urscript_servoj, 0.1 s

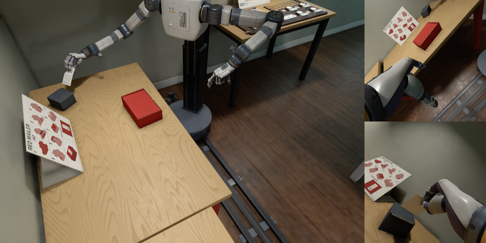R joints 7 47 -2 82 -18 4 65, 655 -500 186, 82 -1 -58, 58 -1 82, 0, tips 15 44 123, 20 54 125, 5 54 124, -12 49 121, -28 52 110. L joints 89 103 -100 119 110 -50 -45, 375 402 197, 0 0 -100, -64 76 0, 96, tips 15 12 123, 23 -102 126, 6 -106 126, -10 -41 66, -21 -39 59. Torso joints 753. Base. Camera 1479 773 1041, -62 -35 -71, -48 88 -1
servoj([0.1194, 0.8250, -0.0348, 1.4385, -0.3154, 0.0684, 1.1389]) # right
rq_move(255) # right
set_thumb([0.015, 0.044, 0.123]) # right
set_index([0.020, 0.054, 0.125]) # right
set_middle([0.005, 0.054, 0.124]) # right
set_ring([-0.012, 0.049, 0.121]) # right
set_little([-0.028, 0.052, 0.110]) # right
servoj([1.5517, 1.8047, -1.7540, 2.0793, 1.9217, -0.8808, -0.7844]) # left
rq_move(0) # left
set_thumb([0.015, 0.012, 0.123]) # left
set_index([0.023, -0.102, 0.126]) # left
set_middle([0.006, -0.106, 0.126]) # left
set_ring([-0.010, -0.041, 0.066]) # left
set_little([-0.021, -0.039, 0.059]) # left
set_torso([0.753])
set_base([0.000, 0.000, 0.0000])

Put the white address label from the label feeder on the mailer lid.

servoj([0.1174, 0.8427, -0.0392, 1.4537, -0.3048, 0.0556, 1.1473]) # right
set_thumb([0.017, 0.058, 0.116]) # right
set_index([0.020, 0.043, 0.120]) # right
set_middle([0.005, 0.048, 0.122]) # right
set_ring([-0.012, 0.049, 0.120]) # right
servoj([1.5516, 1.8034, -1.7537, 2.0791, 1.9207, -0.8810, -0.7829]) # left
set_index([0.024, -0.106, 0.124]) # left
set_middle([0.006, -0.107, 0.126]) # left
set_ring([-0.010, -0.041, 0.065]) # left
set_little([-0.021, -0.039, 0.060]) # left
set_base([0.000, 0.000, -0.0003])
